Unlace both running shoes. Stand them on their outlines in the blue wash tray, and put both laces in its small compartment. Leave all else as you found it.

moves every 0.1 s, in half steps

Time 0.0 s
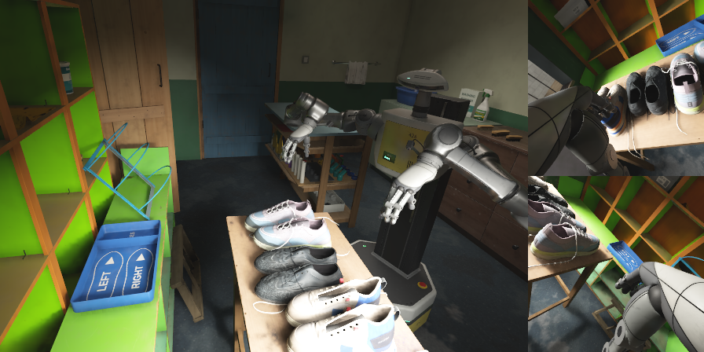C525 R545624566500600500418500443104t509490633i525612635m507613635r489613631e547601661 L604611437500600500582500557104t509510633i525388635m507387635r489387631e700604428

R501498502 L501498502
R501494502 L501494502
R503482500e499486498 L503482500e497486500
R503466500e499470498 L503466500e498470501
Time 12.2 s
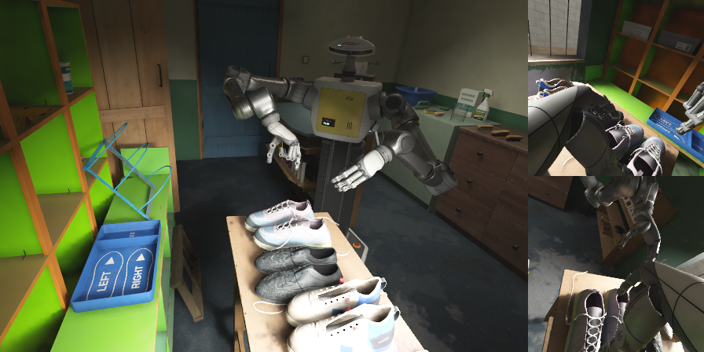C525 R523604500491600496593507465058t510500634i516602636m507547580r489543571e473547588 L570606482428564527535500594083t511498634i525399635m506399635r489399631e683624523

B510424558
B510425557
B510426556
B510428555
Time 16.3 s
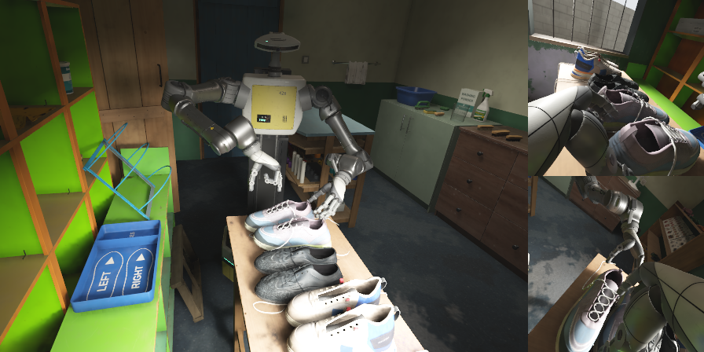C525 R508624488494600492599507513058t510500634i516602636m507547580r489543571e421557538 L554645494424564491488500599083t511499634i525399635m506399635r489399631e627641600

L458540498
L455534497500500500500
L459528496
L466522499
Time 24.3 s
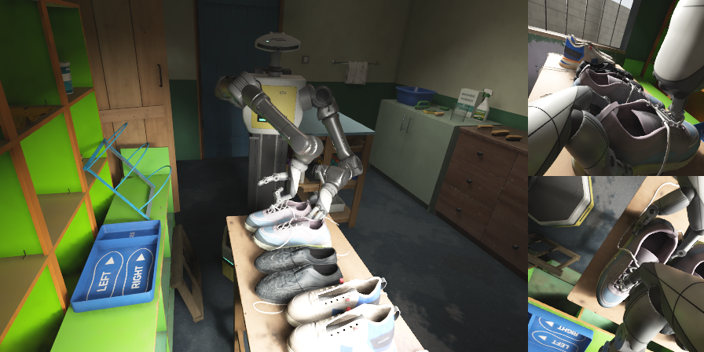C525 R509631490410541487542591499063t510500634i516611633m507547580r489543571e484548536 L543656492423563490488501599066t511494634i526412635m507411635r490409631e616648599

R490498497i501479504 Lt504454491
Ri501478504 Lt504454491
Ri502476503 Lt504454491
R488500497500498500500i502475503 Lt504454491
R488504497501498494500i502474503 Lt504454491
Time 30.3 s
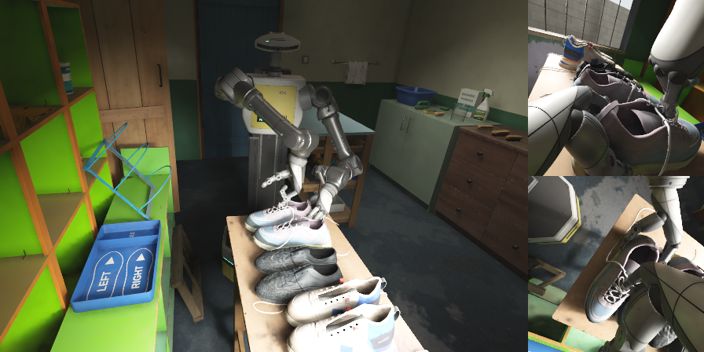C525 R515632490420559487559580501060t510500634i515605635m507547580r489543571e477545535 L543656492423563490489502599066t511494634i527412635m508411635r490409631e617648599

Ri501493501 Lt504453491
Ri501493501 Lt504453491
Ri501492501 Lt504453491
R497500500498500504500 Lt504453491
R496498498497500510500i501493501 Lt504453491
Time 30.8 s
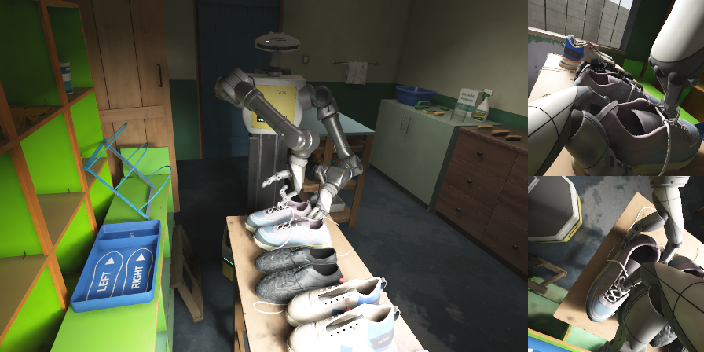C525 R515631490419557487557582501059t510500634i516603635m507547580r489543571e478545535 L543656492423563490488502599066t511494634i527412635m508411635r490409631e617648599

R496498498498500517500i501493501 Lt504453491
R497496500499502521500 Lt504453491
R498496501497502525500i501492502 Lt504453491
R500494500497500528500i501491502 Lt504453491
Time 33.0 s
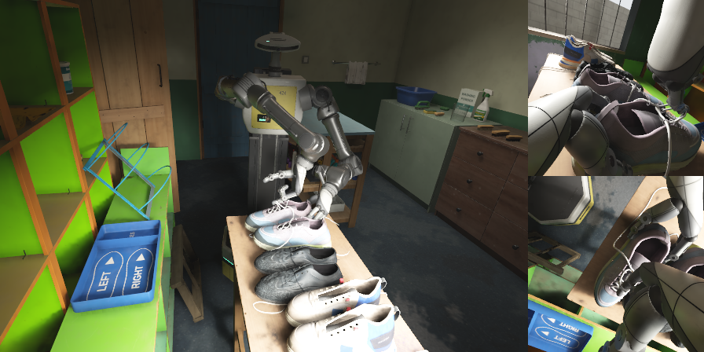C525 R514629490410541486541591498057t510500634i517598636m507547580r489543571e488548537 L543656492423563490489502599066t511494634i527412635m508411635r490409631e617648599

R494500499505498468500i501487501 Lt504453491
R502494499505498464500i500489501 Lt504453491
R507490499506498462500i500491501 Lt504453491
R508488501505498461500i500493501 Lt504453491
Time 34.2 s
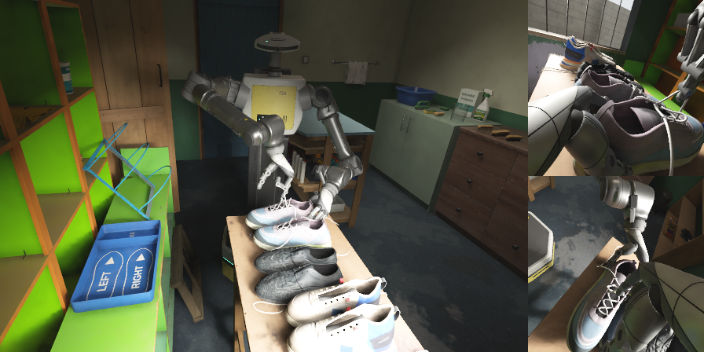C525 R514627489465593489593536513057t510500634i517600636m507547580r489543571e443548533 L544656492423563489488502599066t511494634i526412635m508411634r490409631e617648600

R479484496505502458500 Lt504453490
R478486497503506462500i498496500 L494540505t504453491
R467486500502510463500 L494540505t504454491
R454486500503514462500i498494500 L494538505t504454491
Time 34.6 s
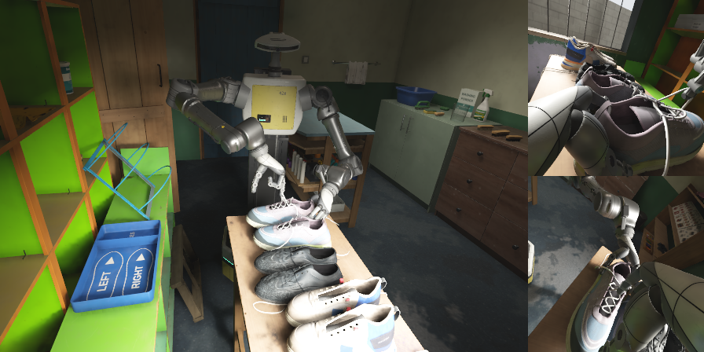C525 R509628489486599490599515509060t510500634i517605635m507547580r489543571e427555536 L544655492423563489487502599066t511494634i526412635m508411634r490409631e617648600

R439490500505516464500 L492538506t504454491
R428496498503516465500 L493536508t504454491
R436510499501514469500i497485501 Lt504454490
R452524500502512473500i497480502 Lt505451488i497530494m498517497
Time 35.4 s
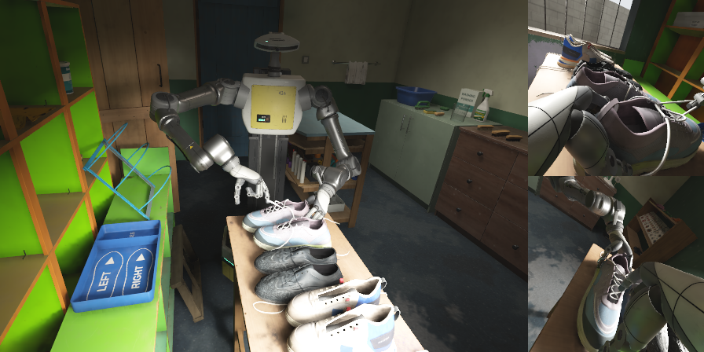C525 R496638489507599492600493495057t510500634i515599635m507547580r489543571e406570546 L541657492423564490488502599066t512493634i527411636m509410634r490407631e615649600

Ri498471502 L516532505t505451488
Ri501503500 L515534503t505450488i496531493m497519497
R506508501500500497500i501515500 L515536503t505450488
Ri501516500 L514538505t505450488
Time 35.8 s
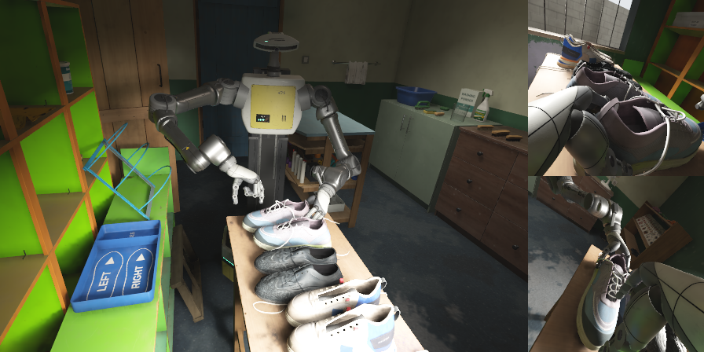C525 R494638490510599492599490495055t510500634i515596636m507547580r489543571e404572547 L541657492423563490488502599066t512493634i528411635m509410634r490407631e615648600

Lt505450488
R504508495500498500500i501503500 L515538503t505450488
R504516489502494499500 Lt505450488
R507524489502492499500 Lt505450488
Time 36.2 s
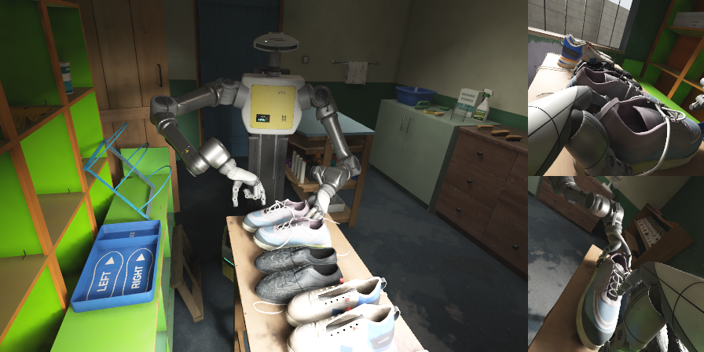C525 R495640488511599493599489498058t510500634i516601636m507547580r489543571e405574547 L541657492423563490488502599066t512493634i528411635m509410634r490407631e615648599

R513530497 Lt505450488
R521524501 Lt505450488
R530512502 Lt505450488
R528510503 Lt505450488
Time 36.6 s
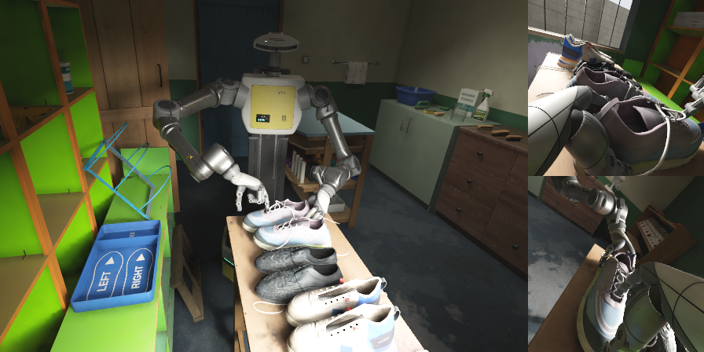C525 R499644489511599493599489499058t510500634i516601636m507547580r489543571e408577545 L541657492423563490488502599066t512493634i528411635m509410634r490407631e615648599

R522516503 Lt505450488
R513522500 Lt505450488
R506522498 Lt505450488
R504518499499500506500i500502499 Lt505450488
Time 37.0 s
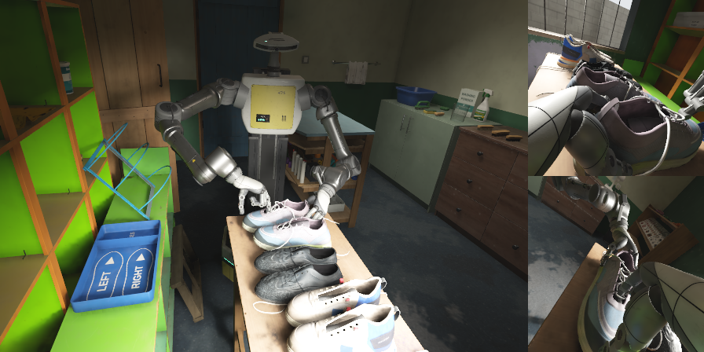C525 R500648489511599493599488499057t510500634i516600636m507547580r489543571e410580545 L541657492423563490488502599066t512493634i528411635m509410634r490407631e615648599

R506516501500500513500i500503499 Lt505450488
R507506499501500524500 Lt505450488
R509496498501500534500i500504500 Lt505450488
R512490499502502542500i501504500 Lt505450488
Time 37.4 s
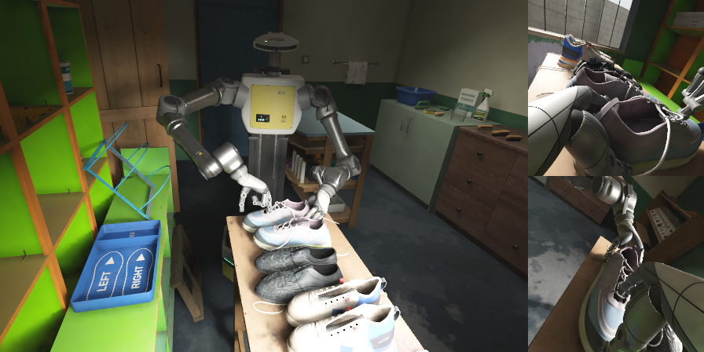C525 R500646489496600493600504499057t510500634i516600636m507547580r489543571e414572541 L541657492423563490488502599066t512493634i528411635m509410634r490407631e615648599

R510488500502502544500 Lt505450488
R509488498500500546500 Lt505450488
R508488497500500546500 Lt505450488
R508488497500500546500 Lt505450488
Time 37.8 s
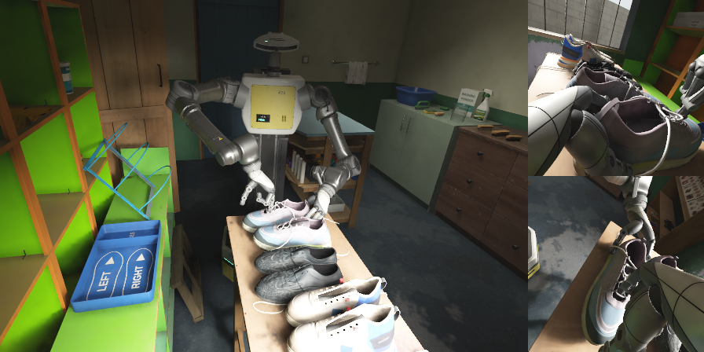C525 R501643489468595493595532498060t510500634i516604635m507547580r489543571e428558536 L541657492423563490488502599066t512493634i528411635m509410634r490407631e615648599

R509488498500500546500 Lt505450488
R512488499500502546500 L516538505t505450488
R514488499500502546500i500498500 Lt505450488
R514486499500500546500i501496501 Lt505450488
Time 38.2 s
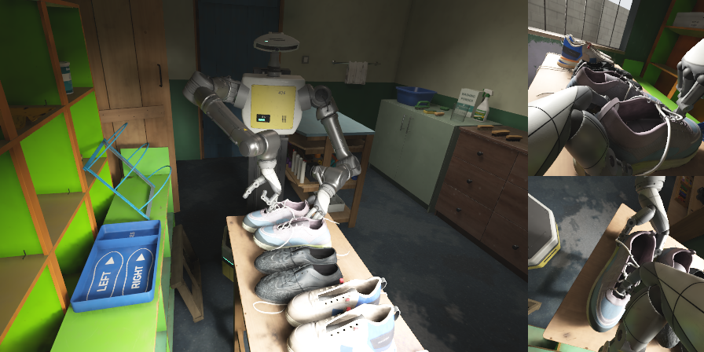C525 R502639489442581493582558498060t510500634i516606635m507547580r489543571e445549533 L541657492423563490488502599066t512493634i528411635m509410634r490407631e615648599

R514484499499500544500 Lt505450488
R517482499498498540500i501495501 Lt505450488
R516482501498496537500i500494501 Lt505450488
R513486500499496528500 Lt505450488
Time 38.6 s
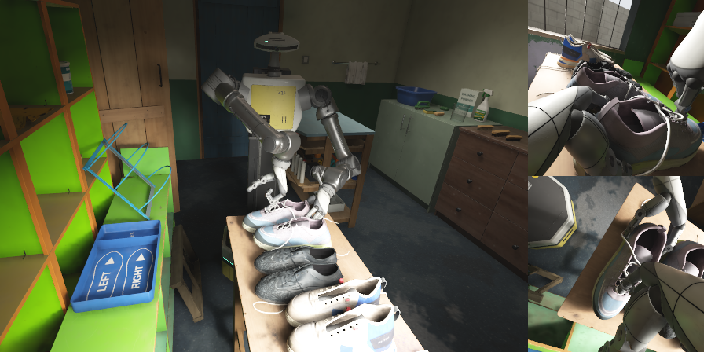C525 R503635489423563491564577498060t510500634i517605635m507547580r489543571e463546533 L541657492423563490488502599066t512493634i528411635m509410635r490407631e615649599

R512490499499498521500i500494501 Lt505450488
R506494498500500513500 Lt505450488
Ri500492501 Lt505450488
Ri500491501 Lt505450488
Lt505450488
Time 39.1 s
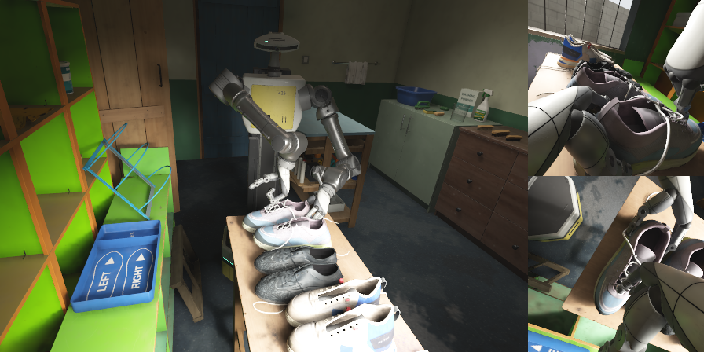C525 R504633489419558491558581498060t510500634i517604635m507547580r489543571e470546533 L541657492423563490488502599066t512493634i528411635m509410635r490407631e615649600

Ri500491501 Lt505450488
R502500499499500506500i500491501 Lt505450488
R500498497499500511500i500491501 Lt505450488
R500496497499502518500 Lt505450488
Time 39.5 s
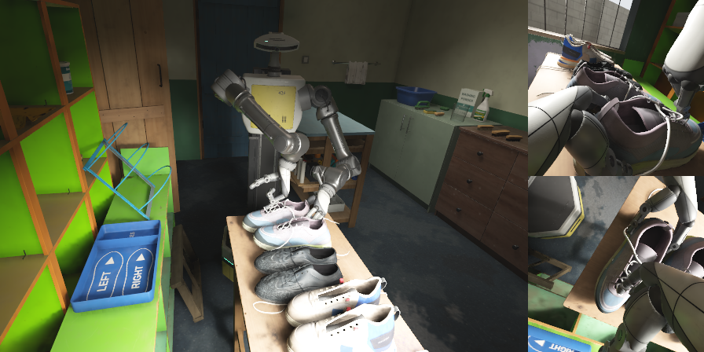C525 R504633488416554491554584498060t510500634i517604635m507547580r489543571e472546534 L541657492423563490488502599066t512493634i528411635m509410635r490407631e615648600

R498496497498502524500i500490501 Lt505450488
R495496496497502522500 Lt505450488
R492494496498502517500i499487502 Lt505450488
R488492494499502511500i499485502 Lt505450488
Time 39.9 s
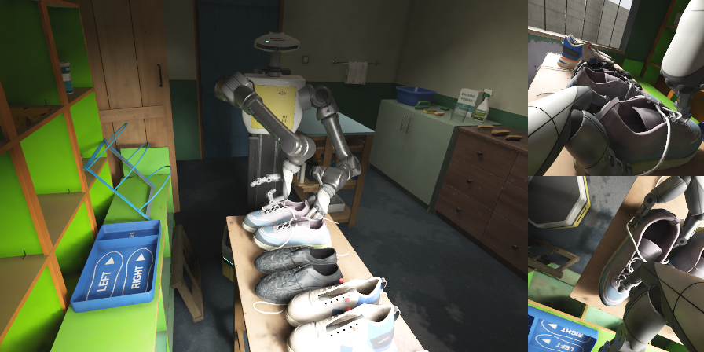C525 R503632488410543492543590496061t510500634i516608634m507547580r489543571e478548535 L541657492423563490488502599066t512493634i528411635m509410635r490407631e615649599

R486492495499502508500 Lt505450488
R485492494499504508500i500481503 Lt505450488
R485492494499504508500i500479503 Lt505450488
R484492495499504508500i500477503 Lt505450488
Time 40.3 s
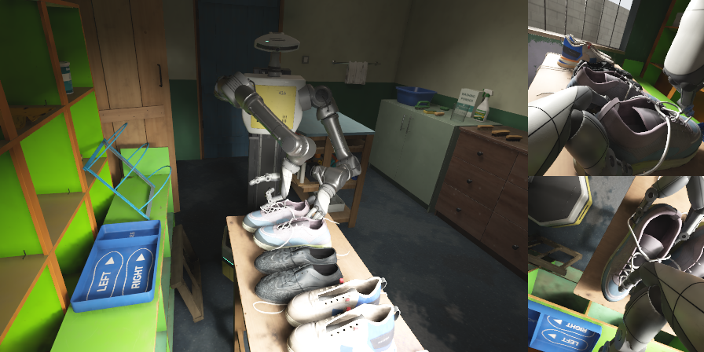C525 R502630488409540494541591496062t510500634i516609634m507547580r489543571e479548535 L541657492423563490488502599066t512493634i528411635m509410635r490407631e615649600

R502502499500500500500i500476503 Lt505450488
R504506499498500501500i501474502 Lt505450488
Ri501477501 Lt505450488
Lt505450488
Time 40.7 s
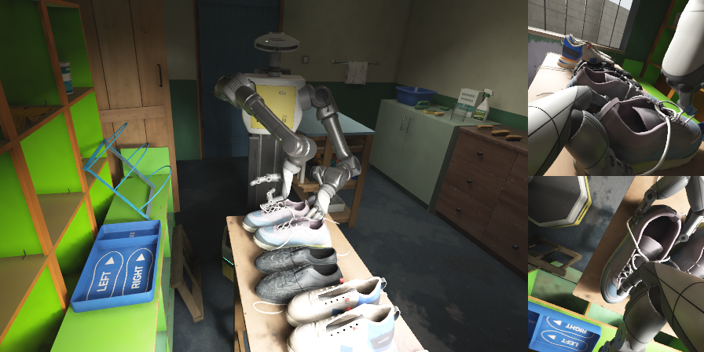C525 R503631488409541494541591495057t510500634i516600636m507547580r489543571e480549535 L541657492423563490488502599066t512493634i528411635m509410635r490407631e615649600

Lt505450488
Lt505450488
R494498495499500506500i501484501 Lt505450488
R491498495501500507500i501485501 Lt505450488
R486498495501500507500i500486501 Lt505450488
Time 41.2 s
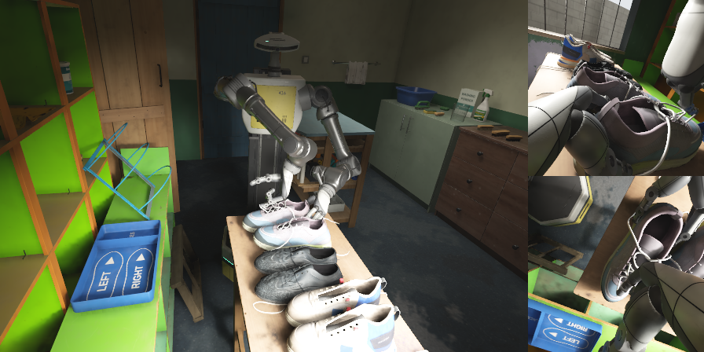C525 R502631488408539494539592496057t510500634i517599636m507547580r489543571e481549535 L541657492423563490488502599066t512493634i528411635m509410635r490407631e615649600

R484496495499500506500 Lt505450488
R482494494i500486501 Lt505450488
R484494492499500506500i501486501 Lt505450488
R485494494499502506500i501488501 Lt505450488
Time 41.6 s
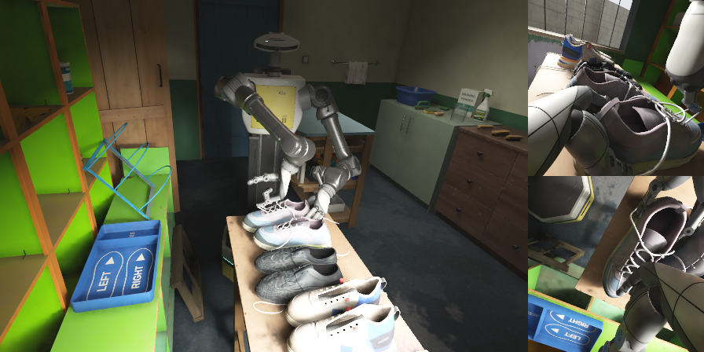C525 R500630487407537493537593496057t510500634i516599636m507547580r489543571e480549535 L541657492423563490488502599066t512493634i528411635m509410635r490407631e615649600

R486492495499502506500 Lt505450488
R485492497499504506500i500489501 Lt505450488
R485492497499504506500 Lt505450488
R485492497499504506500i500487501 Lt505450488
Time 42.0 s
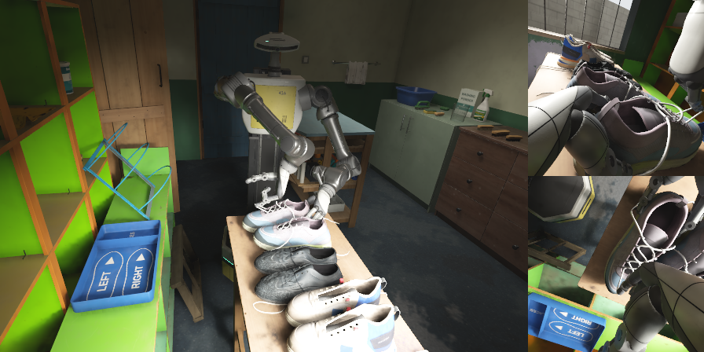C525 R498629487407536495536593495059t510500634i516604635m507547580r489543571e479548535 L541657492423563490488502599066t512493634i528411635m509410635r490407631e615649600

R486492495i500486501 Lt505450488
Ri500484501 Lt505450488
R502502499500500500500i500482501 Lt505450488
R503504500i500480502 Lt505450488
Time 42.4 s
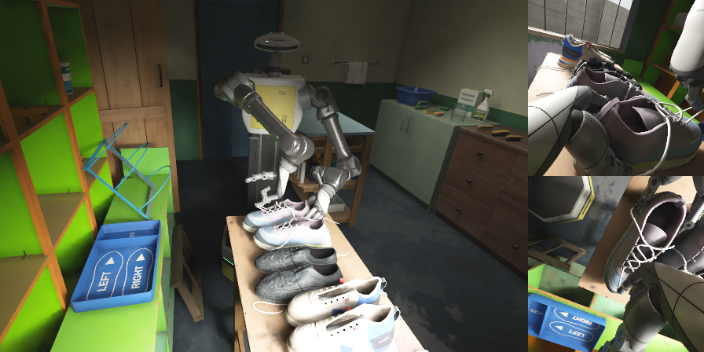C525 R498628487407537495537593495059t510500634i516602635m507547580r489543571e479548535 L541657492423563490488502599066t512493634i528411635m509410635r490407631e615649600

R497504500500500503500i501482501 Lt505450488
Ri501484501 Lt505450488
Lt505450488
Lt505450488
R493500498498500504500 Lt505450488
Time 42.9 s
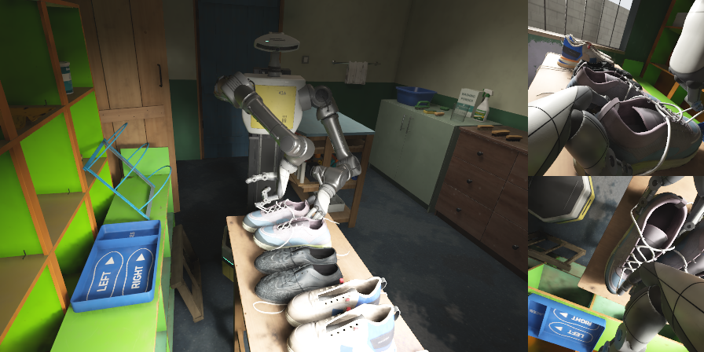C525 R498629487407536495537593495058t510500634i516601635m507547580r489543571e479548535 L541657492423563490488502599066t512493634i528411635m509410635r490407631e615649600

R493502498498496501500 Lt505450488
R493502498501490494500 Lt505450488
R492504499500484487500i500486502 Lt505450488
R492504499500482480500 Lt505450488
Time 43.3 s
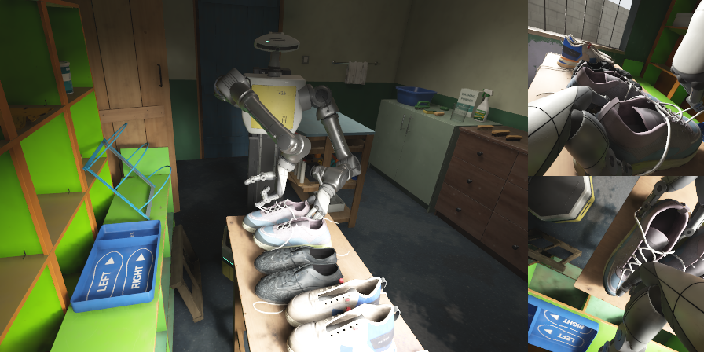C525 R498630487410543487543590498056t510500634i516598636m507547580r489543571e475545534 L541657492423563490488502599066t512493634i528411635m509410635r490407631e615649600

R496500501502484473500 Lt505450488
R503496500504488466500i501491501 Lt505450488
R508492501505494464500i501494500 Lt505450488
R513490500506498462500i501497500 Lt505450488
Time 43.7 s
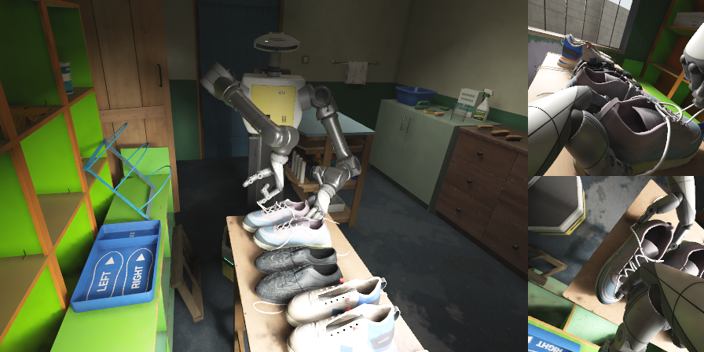C525 R499629487424563482563577504053t510500634i517592637m507547580r489543571e462541534 L541657492423563490488502599066t512493634i528411635m509410635r490407631e615648600

R516494501508500461500i500500499 Lt505450488
R517498499508498461500i500506500 Lt505450488
R518502501508498461500i499510499 Lt505450488
R518504501508498461500 Lt505450488
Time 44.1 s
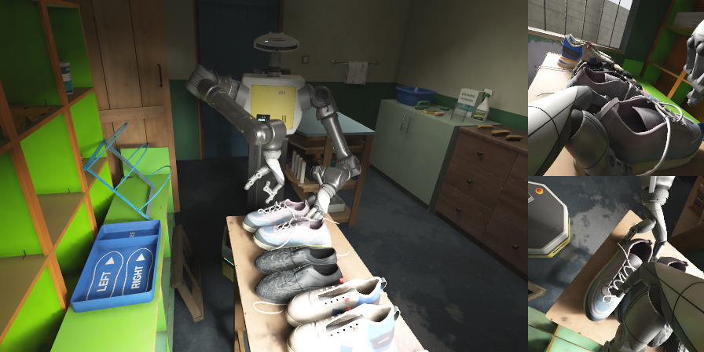C525 R503630487444582485582557508057t510500634i516598636m507547580r489543571e448543534 L541657492423563490488502599066t512493634i528411635m509410635r490407631e615648600

R518506501506498459500i500505499 Lt505450488
R521508501506498459500 Lt505450488
R521510501506498459500 Lt505450488
R521510501506498462500 Lt505450488
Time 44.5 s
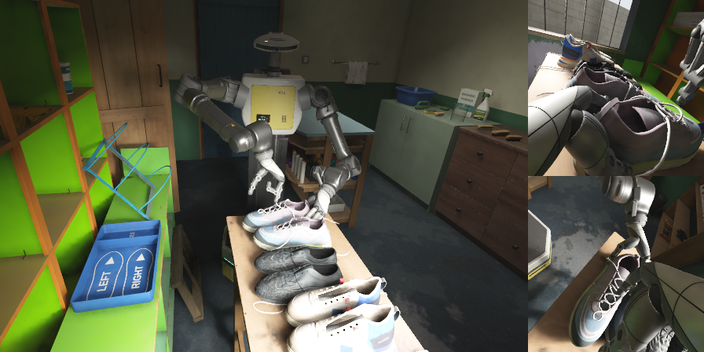C525 R508631488470595488594532512058t510500634i516602636m507547580r489543571e436551534 L541657492423563490488502599066t512493634i528411635m509410635r490407631e615648600

R518510501506498465500 Lt505450488
R517508499505498468500 Lt505450488
R514506499503498475500 Lt505450488
R510506500502498483500 Lt505450488
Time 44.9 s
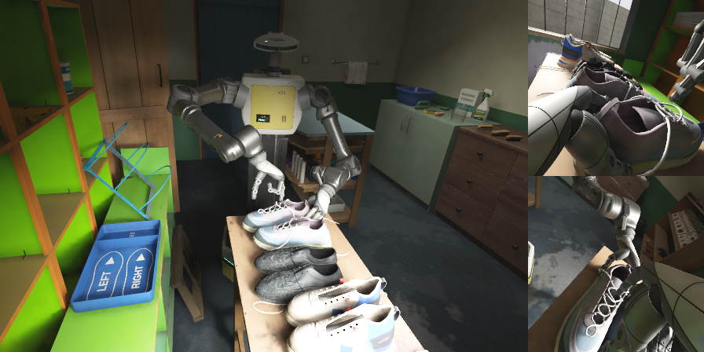C525 R511633488489599491598512514058t510500634i516602636m507547580r489543571e428561536 L541657492423563490488502599066t512493634i528411635m509410635r490407631e615648600

R507504499503500490500 Lt505450488
Lt505450488
R504502499500500500500 Lt505450488
Lt505450488
R504502499 Lt505450488
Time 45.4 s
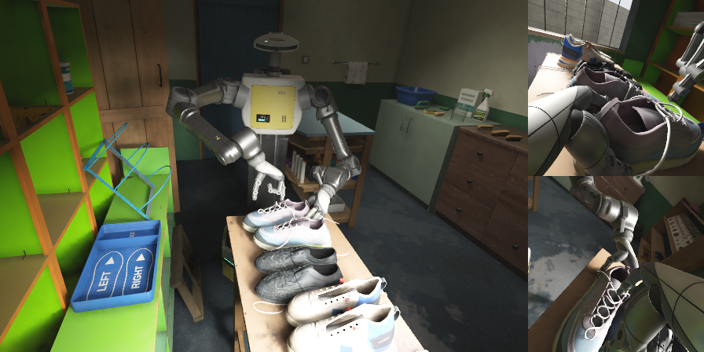C525 R511633488492599491599509514058t510500634i516602636m507547580r489543571e426563536 L541657492423563490488502599066t512493634i528411635m509410635r490407631e615648600

R510512500500498497500 Lt505450488
R514524502 Lt505450488
R511530501 Lt505450488
R507530499 Lt505450488
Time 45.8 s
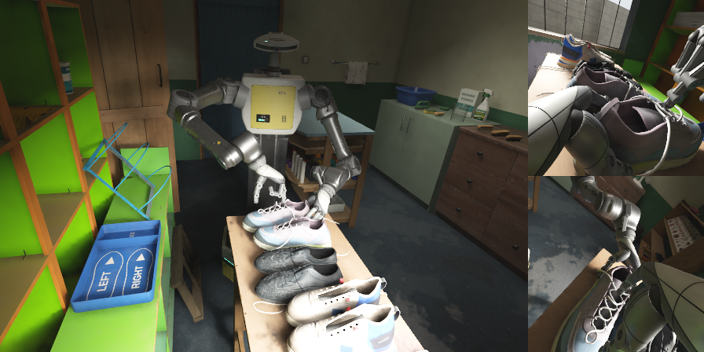C525 R513637488494599491599508515058t510500634i516602636m507547580r489543571e427566536 L541657492423563490488502599066t512493634i528411635m509410635r490407631e615648600

R504532499 Lt505450488
R502530499 Lt505450488
R502524499 Lt505450488
R503520500499500506500 Lt505450488
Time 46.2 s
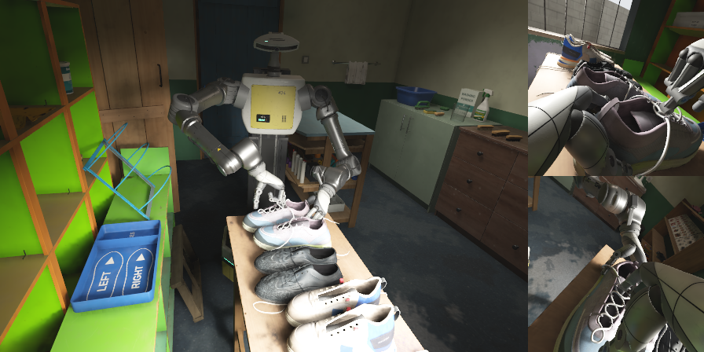C525 R513643488494599491599507515058t510500634i516602636m507547580r489543571e428570536 L541657492423563490488502599066t512493634i528411635m509410635r490407631e615648600

R506510501498500517500 Lt505450488
R507496499497502525500 Lt505450488
R510484500495502532500 Lt505450488
R510478500494502538500 Lt505450488
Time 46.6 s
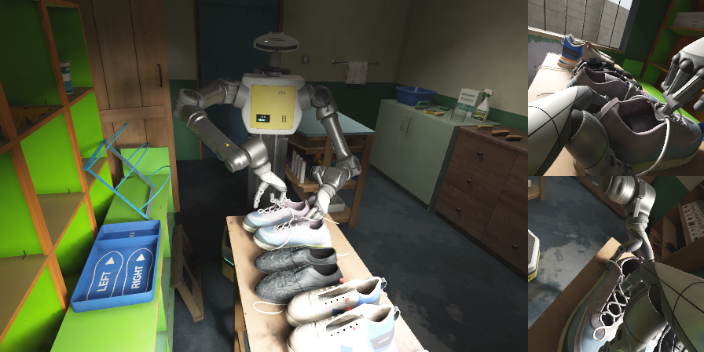C525 R513643489479597489596523514058t510500634i517602636m507547580r489543571e435563534 L541657492423563490488502599066t512493634i528411635m509410635r490407631e615648600

R510476500494502541500 Lt505450488
R510476500495504539500 Lt505450488
R511478501495504539500 Lt505450488
R510478500494502541500 Lt505450488
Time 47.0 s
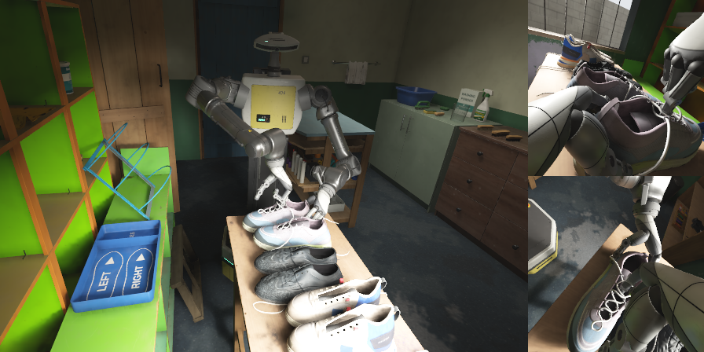C525 R513637489453587486587549510058t510500634i517602636m507547580r489543571e450551532 L541657492423563490488502599066t512493634i528411635m509410635r490407631e615648599

R510480503494502541500 Lt505450488
R508482501494502538500 Lt505450488
R508484501494502538500 Lt505450488
R506488501495502539500 Lt505450488
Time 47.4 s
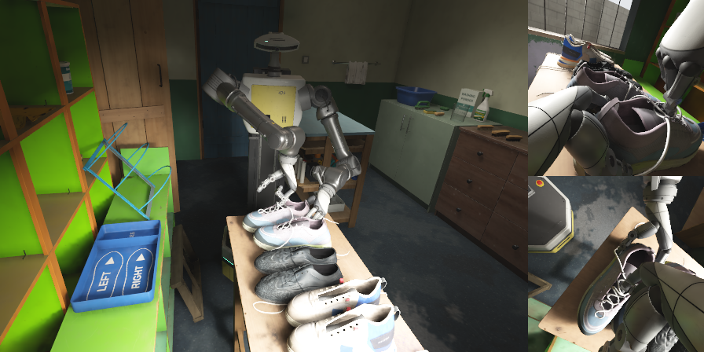C525 R513633489431570483570571506059t510500634i516603635m507547580r489543571e466545533 L541657492423563490488502599066t512493634i528411635m509410635r490407631e615648599

R506488501494504541500 Lt505450488
R504490499494502541500 Lt505450488
R504492499494502538500 Lt505450488
R507492499494502535500i499496501 Lt505450488
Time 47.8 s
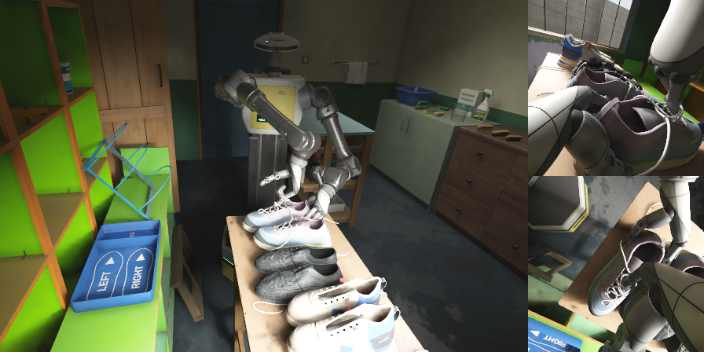C525 R512630489414548483548588502060t510500634i516605635m507547580r489543571e482546536 L541657492423563490488502599066t512493634i528411635m509410635r490407631e615648599

R503488500495502529500i500495501 Lt505450488
R496486498497500525500i500494501 Lt505450488
R488482497498500520500i501492501 Lt505450488
R483478498498502514500i501490502e503502500 Lt505450488
